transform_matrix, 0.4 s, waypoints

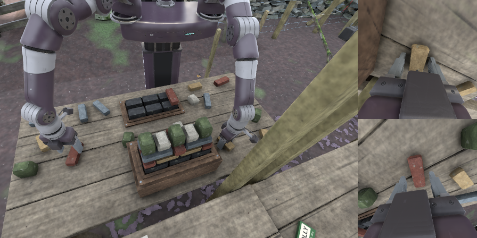R 475 -471 857, 0 0 -100, -19 -98 0, 61. L 541 180 816, -1 0 -100, -43 90 1, 62. Base. Camera 878 -183 1513, -58 20 -79, 23 97 8
right matrix: 0.981 -0.193 -0.001 0.475 -0.193 -0.981 0.002 -0.471 -0.002 -0.002 -1.000 0.857; gripper: 0.061
left matrix: -0.901 -0.433 -0.008 0.541 -0.433 0.901 0.003 0.180 0.006 0.006 -1.000 0.816; gripper: 0.062
base: 0.000 0.000 0.000

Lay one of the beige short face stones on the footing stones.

left matrix: -0.898 -0.441 -0.008 0.541 -0.441 0.898 0.004 0.181 0.006 0.007 -1.000 0.816; gripper: 0.030
